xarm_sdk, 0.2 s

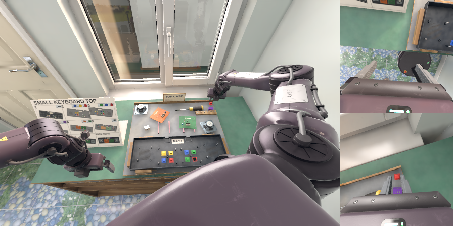R 495 -656 79, 30 -27 -91, -68 -73 -1, 24. L 404 123 174, 0 0 -100, -50 -86 0, 110. Base. Head -33 51. Camera 120 -44 732, 52 -34 -78, -55 -84 0
right.set_servo_cartesian([495.1, -655.6, 79.0, -179.2, -23.8, -43.2])
right.set_gripper_position(184)
left.set_servo_cartesian([404.3, 123.1, 173.8, 179.9, 0.1, -30.1])
left.set_gripper_position(850)
base.move(0.0, 0.0, 0.0)
head.move(-33.2, 51.1)

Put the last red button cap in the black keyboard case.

right.set_servo_cartesian([496.0, -658.7, 74.4, -179.6, -24.3, -42.6])
left.set_servo_cartesian([404.1, 123.3, 173.8, 179.9, 0.1, -30.1])
base.move(0.0, 0.1, 0.0)
